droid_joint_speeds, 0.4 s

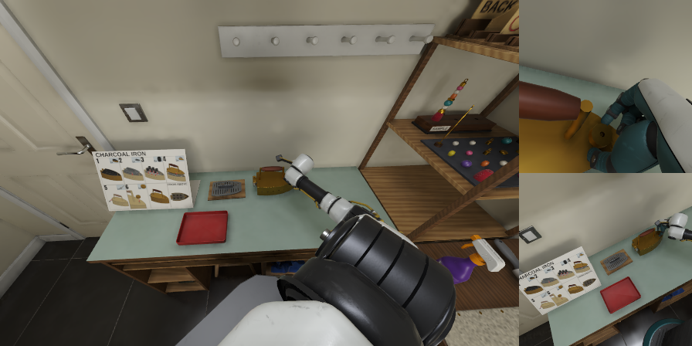R joints -1 45 80 17 -54 66, 420 -597 88, 15 9 -98, 52 -86 0, 18, tips 16 23 124, 15 70 125, 7 44 73, -10 40 63, -21 39 57. Torso joints 458. Base. Camera 50 -60 761, 53 -46 -72, -66 -75 0

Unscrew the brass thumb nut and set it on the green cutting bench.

[0.57, -0.46, -0.41, -0.84, -0.95, 1.34, 0.80, 0.000, 0.000, 0.000, 0.000, 0.000, 0.000, -0.002, 0.000, 0.002, 0.000, 0.000, 0.003, -0.002, 0.000, 0.003, 0.000, 0.000, 0.000, 0.000]
